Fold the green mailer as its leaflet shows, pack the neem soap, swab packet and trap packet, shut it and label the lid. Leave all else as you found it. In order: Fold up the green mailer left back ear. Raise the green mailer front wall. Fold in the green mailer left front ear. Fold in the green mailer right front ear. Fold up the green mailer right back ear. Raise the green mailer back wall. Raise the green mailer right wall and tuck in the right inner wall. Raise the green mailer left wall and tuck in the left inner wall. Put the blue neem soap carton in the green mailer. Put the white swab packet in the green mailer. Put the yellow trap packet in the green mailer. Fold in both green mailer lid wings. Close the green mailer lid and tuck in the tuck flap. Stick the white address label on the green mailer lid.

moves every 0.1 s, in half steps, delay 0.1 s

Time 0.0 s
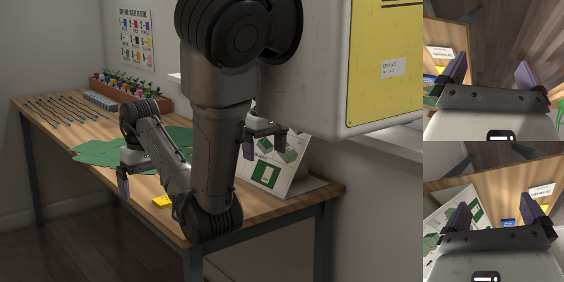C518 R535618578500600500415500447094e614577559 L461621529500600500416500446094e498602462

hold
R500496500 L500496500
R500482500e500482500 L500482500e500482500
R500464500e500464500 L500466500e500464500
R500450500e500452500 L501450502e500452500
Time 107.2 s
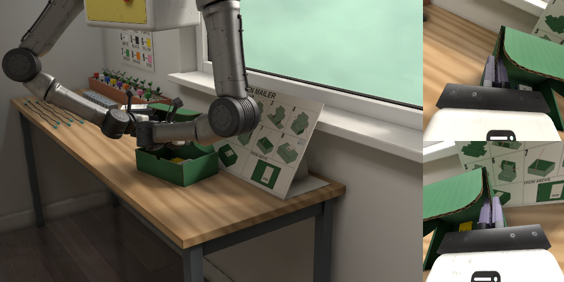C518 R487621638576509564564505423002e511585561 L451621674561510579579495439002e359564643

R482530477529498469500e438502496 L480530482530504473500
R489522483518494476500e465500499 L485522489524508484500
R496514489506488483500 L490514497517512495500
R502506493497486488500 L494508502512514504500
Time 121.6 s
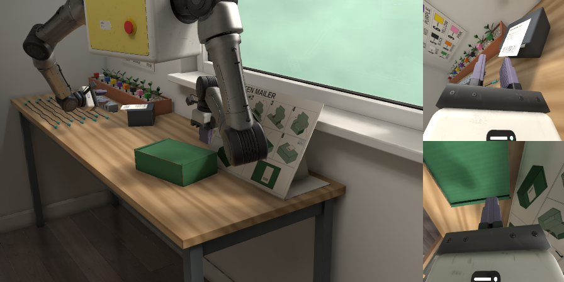C518 R494630646488598513569499573000e521604564 L386626797574511567524588459030e352558716

L525544520543508539500
L525546520543508539500
L523542521542506537492
L526532522530504527500
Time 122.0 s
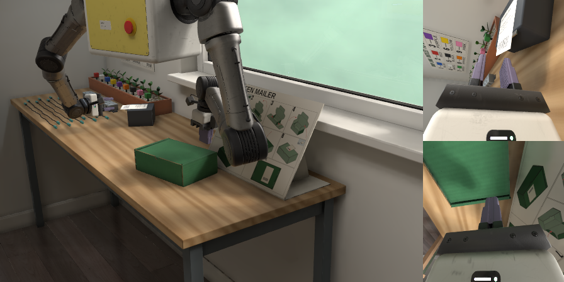C518 R494630646488598513569499573000e521604564 L391635802574511566497599488030e362570718

L527520526517502515500
L528510528507500508500
L527506526
L526506522500500500478
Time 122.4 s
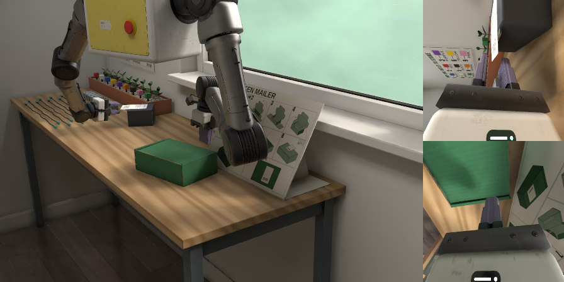C518 R494630646488598513569499573000e521604564 L397639807574511566486599500022e371575721

L523504519
L513502512
hold
hold
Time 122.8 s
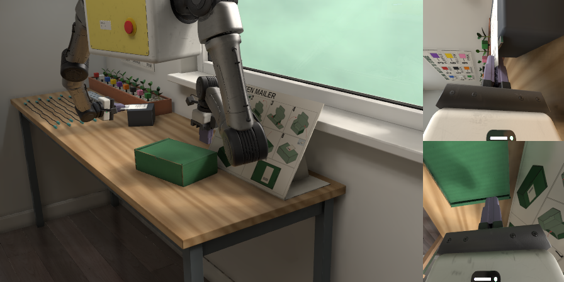C518 R494630646488598513569499573000e521604564 L400639810575510566487599500002e376576723

hold
hold
L501502502
L501496502
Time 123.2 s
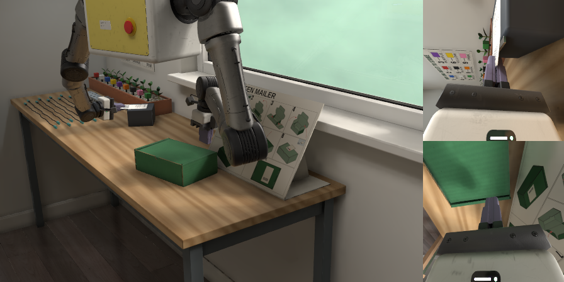C518 R494630646488598513569499573000e521604564 L400639810575509566488599500000e375576723

L501488502500498504500
L499476503
L493456503
L484440498
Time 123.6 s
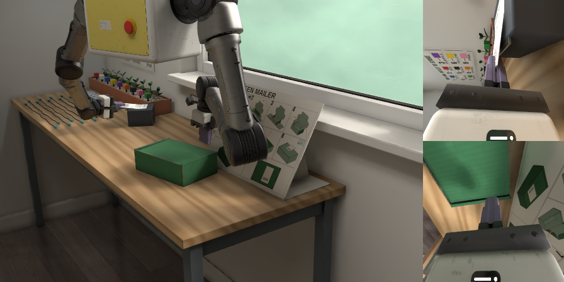C518 R494630646488598513569499573000e521604564 L401636810574511566487599499000e367571722

L489436472500496500500e415430480
L503448443500492500500
L527472410500488500500
L542490389500484500500
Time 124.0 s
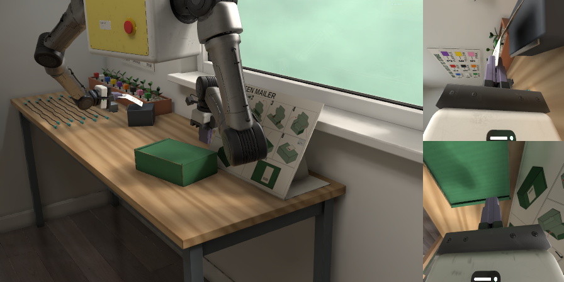C518 R494630646488598513569499573000e521604564 L400624803571511569486599499000e350559714

L551500373499482498500
L552500364499480498500
L553498361502480499500
L554498358502480499500
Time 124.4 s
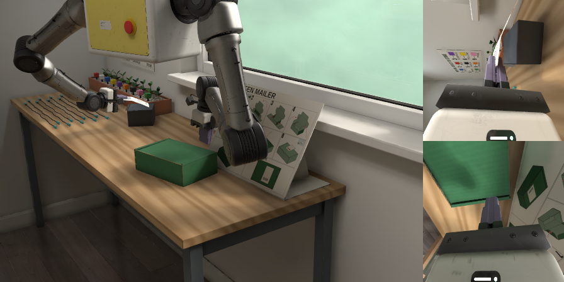C518 R494630646488598513569499573000e521604564 L409623780562512577486599496000e343564695

L556500358502480499500
L557500360502480499500
L557500360502480499500
L557500360500480500500
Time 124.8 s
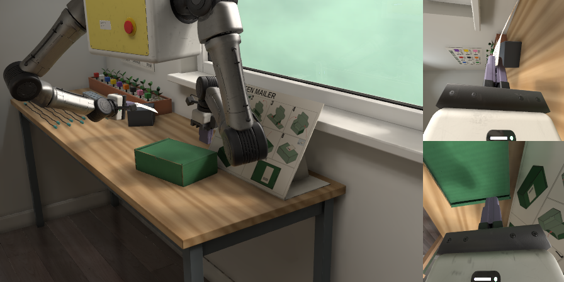C518 R494630646488598513569499573000e521604564 L422623747549511587487599495000e355582646

L557500360500478500500
L555500360502478499500
L555500360502480499500
L553498361500480500500e548466408
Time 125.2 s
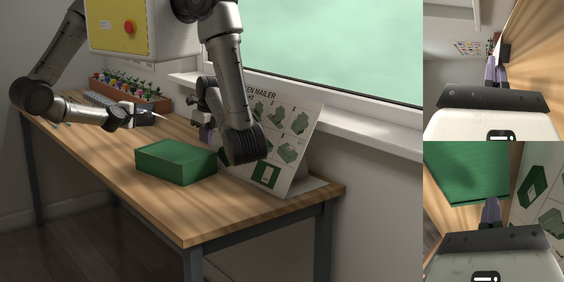C518 R494630646488598513569499573000e521604564 L433623718534511593488599493000e372580617

L552500359500480500500e546464420
L554502358502480499500e546464430
L556502358501480497500e530478460
L557500360499480498500e510496492
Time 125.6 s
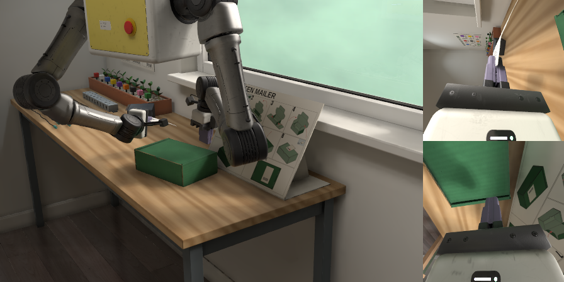C518 R494629646488598513569499573000e521604564 L445623689520511597489599491000e381573602

L550502369500482500500e509510505
L543504380500486500500e513520512
L540506394500492500500e517522511
L536508404500496500500e516530519
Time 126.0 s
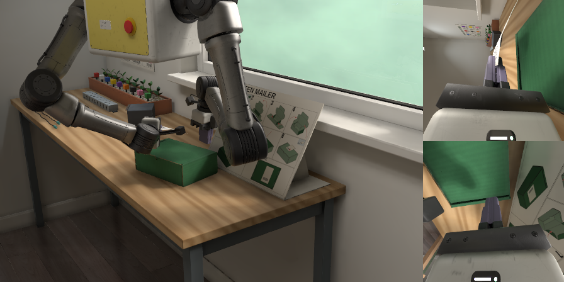C518 R494630646488598513569499573000e521604564 L455623662508511599491599490000e384575603

L528508423e514532525
L520508443e512530525
L512508465e507520519
hold
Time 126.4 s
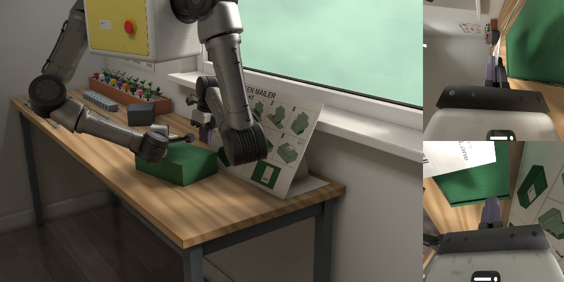C518 R494630646488598513569499573000e521604564 L461624647506511599491599489000e386581607

hold
hold
hold
hold
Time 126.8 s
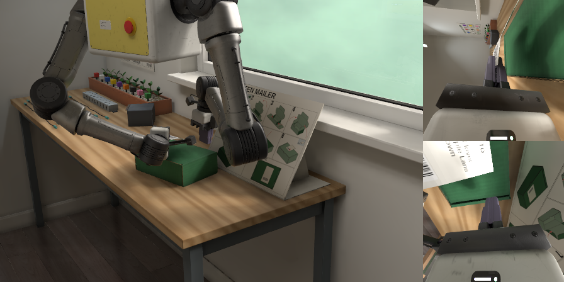C518 R494630646488598513569499573000e521604564 L461624646507511599491599490000e386581608

L501514497
R499500503 L500528496e509520518
R491502510497500497500 L502538495e514530529
R479504523495500493500 L500542496501498502500e517528526
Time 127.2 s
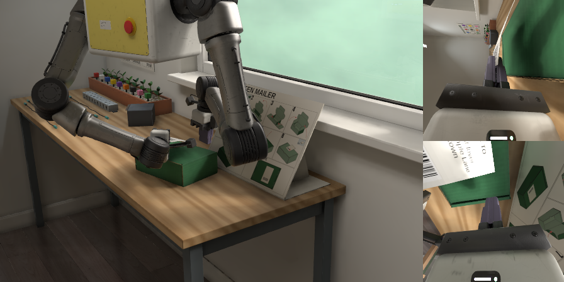C518 R494630646488599512569499573000e520605565 L461628646507511599491599490000e388584611

R461508539492502490500 L499538498e516522519
R450510548491502488500 L499528498e511518517
R446510553490500487500 L499514498
R450514552490500487500e426510568
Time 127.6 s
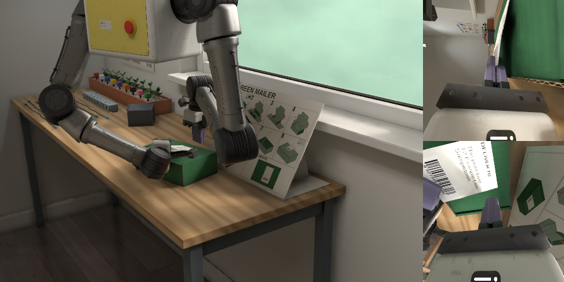C518 R485631654495600507569498572000e512608579 L461635645506511599490599490000e390588614

R464524535492500490500e421504535
R479536517494500496500e438500507
R493536505
R501530502
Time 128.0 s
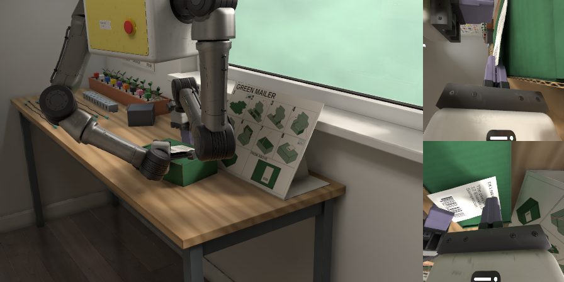C518 R479637661501600501569498572000e500609583 L461635645506511599490599490000e390588614

R502518499
R499512498
R499510498
R499510498 L498500501500500500513
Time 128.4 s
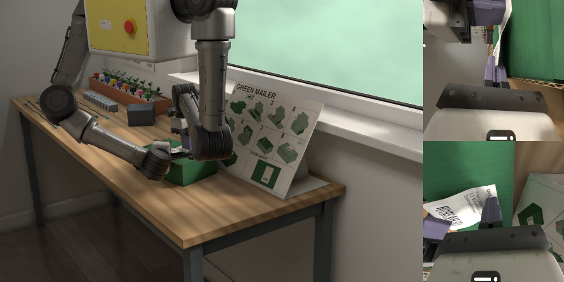C518 R479640661502600502569498572000e500609582 L462635645506511599490599490000e390588614

R499512498
R499512498500500500500
L500500500
hold
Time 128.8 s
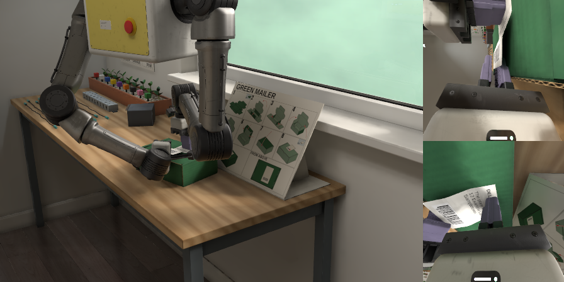C518 R479640661502600502569497572000e500609582 L462635645506511599490599490013e390588614

hold
hold
hold
L497498497
L486498486
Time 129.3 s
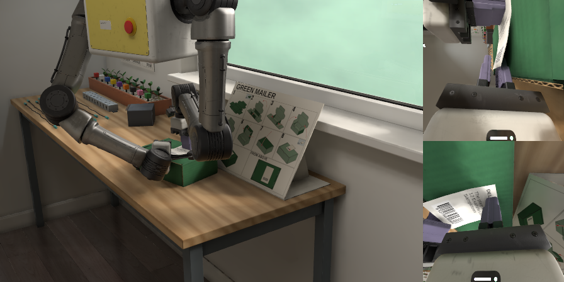C518 R479640661502600502569497572000e500609582 L462635645506511599490599490013e390588614

L471496475
L456494470
L444488479
L431480505
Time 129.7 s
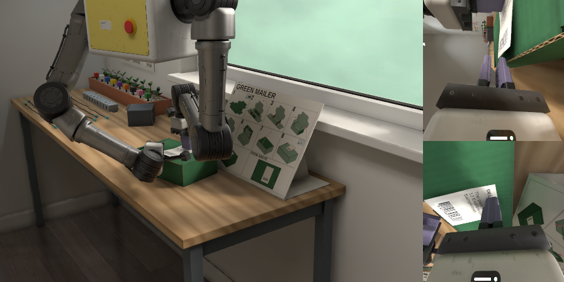C518 R479640661502600502569497572000e500609583 L453634640506511599490599490013e385584613

L426476529
L449482529
L481492512
hold
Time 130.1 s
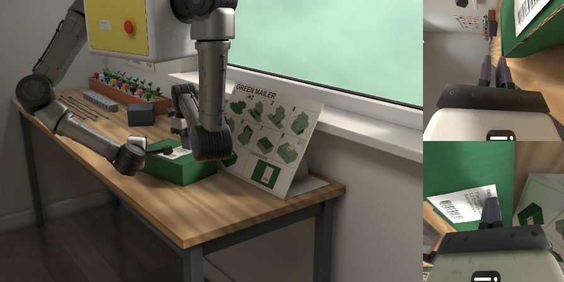C518 R479640661502600502569497572000e500609582 L443630644506511599490599490013e374580615

hold
R499500498500500500528 L465486520502500499540
R499490496 L432474540502500499540e431474533
R487484490 L414468549500500500540e418466543
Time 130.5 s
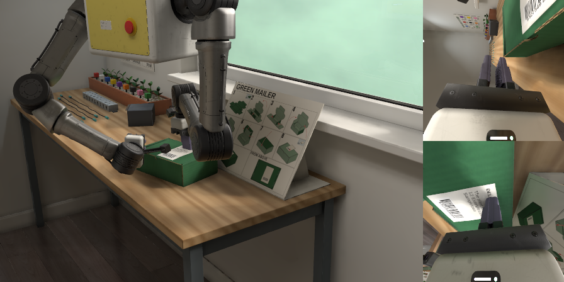C518 R479639660502600502569497572000e499609582 L437628648506510599490599490014e368578618

R475482480e472496479 L423472545500500500540
R461488460e440490457 L445478535500500500540
R449496447e421484441 L461486522500500500540
R453506452e426482443 L478494511500500500540
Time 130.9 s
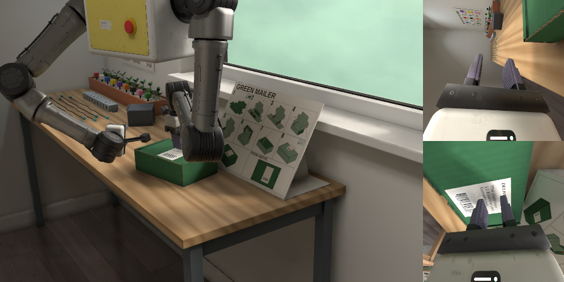C518 R471637653502600502569498572028e489607574 L424623655506511599490599490050e356572625

R470512467e445484457 L493498503500500500540
R487516484e472490477 L503500501500498500535
R496516495
R500516500
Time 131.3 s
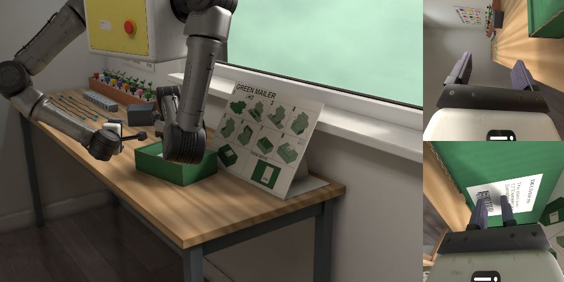C518 R467640649502600502569497572028e482605568 L423622655506511599490599490086e355571625

R501512502
R500510500
R500512500
R500514500
R500516500
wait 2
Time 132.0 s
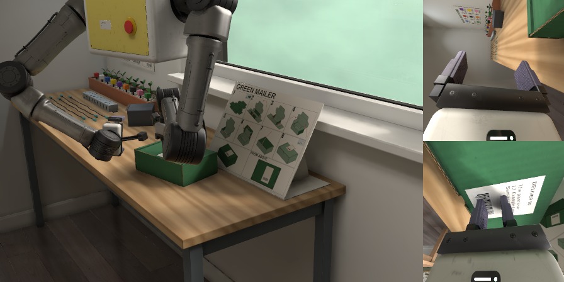C518 R467640649502600502569497572028e482605568 L423623655506511599490599490094e355571625

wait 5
R500514500
R500506500
R500492500
R500466500
R506444498501500502540e467490498
R530442484502500506540e479490480
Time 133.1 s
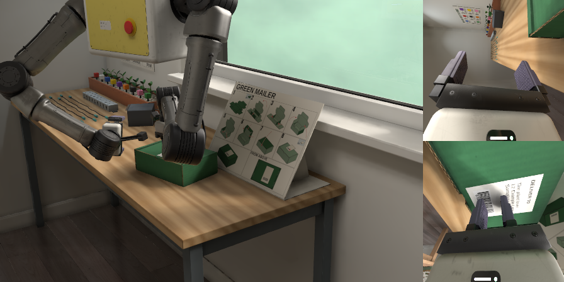C518 R467636649502600502569497572028e479604568 L423623656506511599490599490094e355571625

R559452464505500507540e513494463
R584464452507500508540e543498446
R594472448509500512540e554496440
R594476448507500512540e556492441
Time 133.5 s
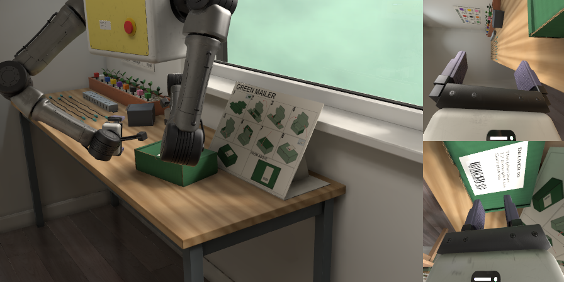C518 R480626641496600506569498572048e485603559 L423623656506511599490599490094e355571625

R588478450506500510540e555490444
R572482459506500509532
R554486468505500507500
R528492485
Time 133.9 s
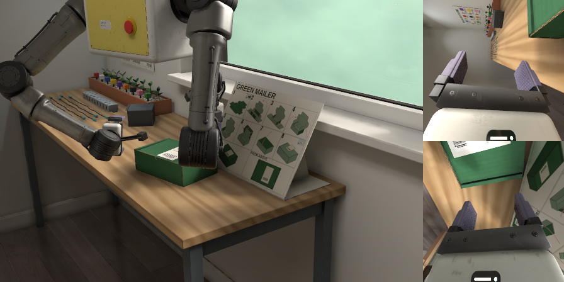C518 R497622632488599511569500572084e494601549 L423623655506511599490599490094e355571625

hold
R500500500500500500500
hold
hold
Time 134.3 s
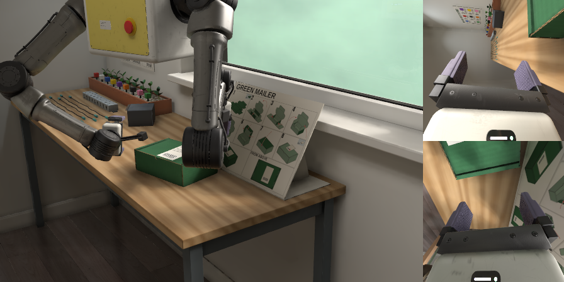C518 R499621631487598512569500572094e495601548 L423623656506511599490599490094e355571625

L500500500
hold
hold
hold
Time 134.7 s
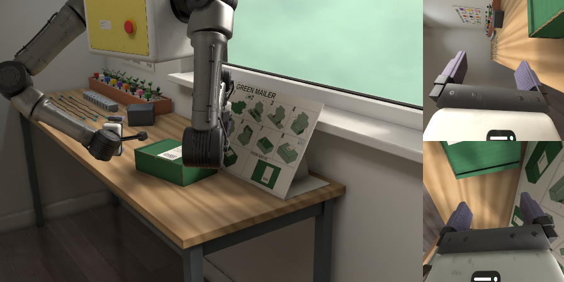C518 R499621631487598512569500572094e495601548 L423623656506511599490599490094e355571625

hold
hold
hold
hold
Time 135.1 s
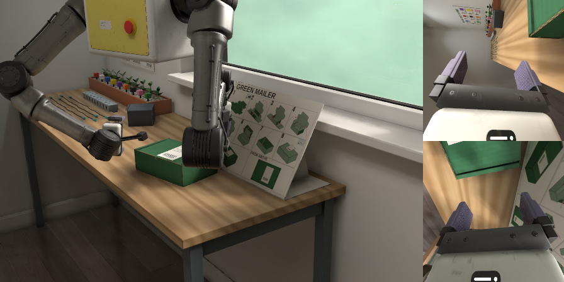C518 R499621631487598512569500572094e495601548 L423623656506511599490599490094e355571625

hold
hold
hold
hold
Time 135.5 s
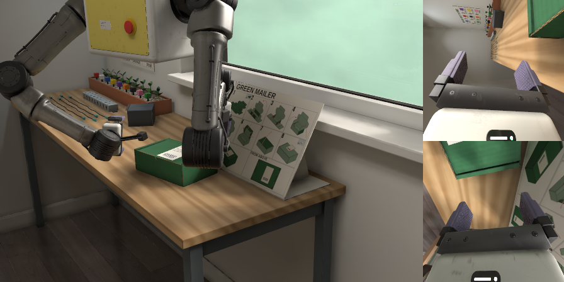C518 R499621631487598512569500572094e495601548 L423623656506511599490599490094e355571625

done
